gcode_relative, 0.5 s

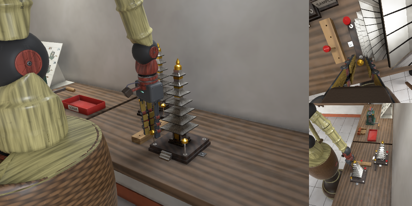R 428 -37 80, 6 1 -100, -27 -96 -2, 32. Base. Camera -257 -604 514, 73 59 -35, 61 -79 -5

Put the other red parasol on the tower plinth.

G91 G1 X0.6 Y1.0 Z18.9 A0.0 B0.1 C-0.5 S36.0
